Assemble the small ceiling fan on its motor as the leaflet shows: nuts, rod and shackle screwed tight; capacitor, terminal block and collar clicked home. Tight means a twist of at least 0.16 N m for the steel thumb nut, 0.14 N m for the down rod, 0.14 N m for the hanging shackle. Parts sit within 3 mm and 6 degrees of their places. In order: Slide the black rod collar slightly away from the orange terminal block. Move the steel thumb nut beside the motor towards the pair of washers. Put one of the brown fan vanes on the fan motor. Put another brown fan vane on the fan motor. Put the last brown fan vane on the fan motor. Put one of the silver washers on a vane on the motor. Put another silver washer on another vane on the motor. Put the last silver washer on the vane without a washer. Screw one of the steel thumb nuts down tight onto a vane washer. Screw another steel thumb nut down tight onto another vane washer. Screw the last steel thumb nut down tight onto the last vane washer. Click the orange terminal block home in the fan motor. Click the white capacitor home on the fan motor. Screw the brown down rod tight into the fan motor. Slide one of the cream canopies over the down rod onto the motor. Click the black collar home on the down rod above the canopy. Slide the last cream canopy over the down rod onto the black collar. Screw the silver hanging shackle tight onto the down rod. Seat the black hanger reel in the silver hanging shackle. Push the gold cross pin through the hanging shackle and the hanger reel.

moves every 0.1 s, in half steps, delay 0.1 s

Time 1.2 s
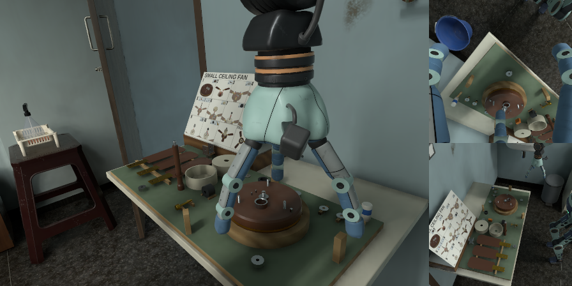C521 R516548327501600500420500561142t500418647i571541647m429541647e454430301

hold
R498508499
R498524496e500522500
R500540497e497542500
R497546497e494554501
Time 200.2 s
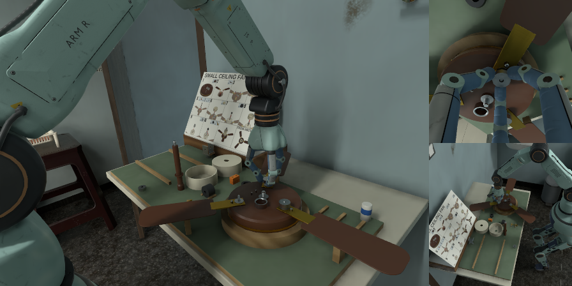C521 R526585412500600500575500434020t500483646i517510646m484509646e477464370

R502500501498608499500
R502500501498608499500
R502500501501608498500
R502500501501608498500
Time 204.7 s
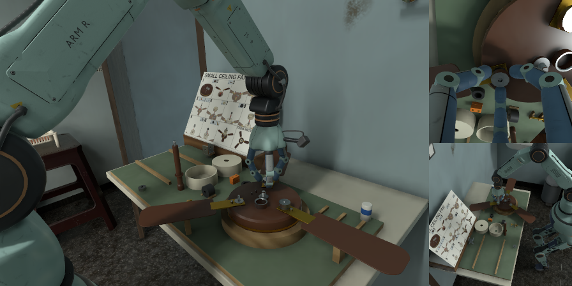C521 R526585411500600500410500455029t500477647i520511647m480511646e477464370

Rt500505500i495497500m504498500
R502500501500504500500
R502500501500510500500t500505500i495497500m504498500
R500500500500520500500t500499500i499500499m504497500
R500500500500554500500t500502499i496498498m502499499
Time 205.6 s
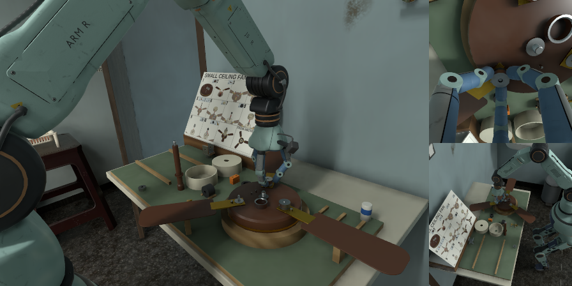C521 R526585411500600500406500534020t500482646i516508646m485510646e477464370

R500500500500610500500m509492495
R500500500498608499500
R500500500498608499500t500508497i490496496m506491496
R500500500498610499500t500509496i489495495m507491495
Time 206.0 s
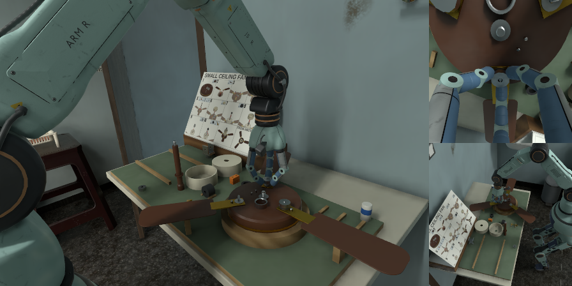C521 R526585412500600500451500587020t500481646i516508647m485510646e477464370

R500500500500610500500m508491495
R500500500500612500500
R500500500500612500500
R500500500498608499500
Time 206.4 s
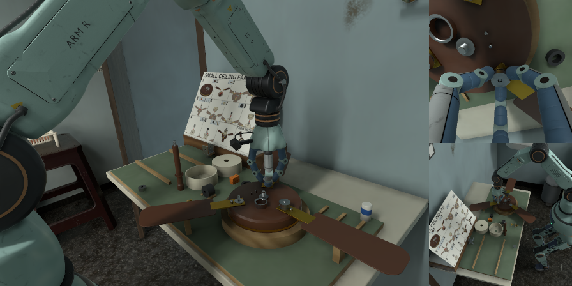C521 R526585412500600500531500595020t500481646i515508647m484510646e477464370

R500500500498610499500
R500500500500610500500
R500498500500608500500
R500498500498608499500
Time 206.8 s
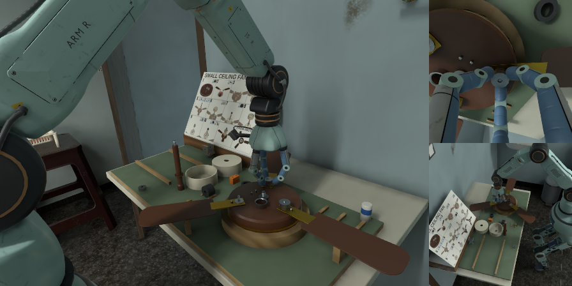C521 R526585412499600500591501542020t500482646i516507646m484510646e477464370

R500500500498612499500t500507497i492500497m505491496
R498500499500610500500t500508497i492498497m506491496
R498500499500610500500i491498496m508490494
R498500499498608499500t500509496i490496495m510490494
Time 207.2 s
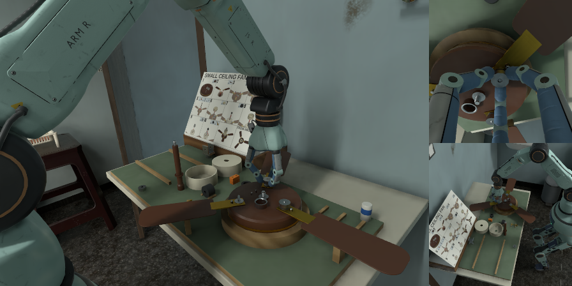C521 R526585412499600500592501462020t500482646i515509646m484510647e477464370

R498500499498610499500i490495495
R498498499498610499500m509490494
R498498499500610500500
R499500502500610500500
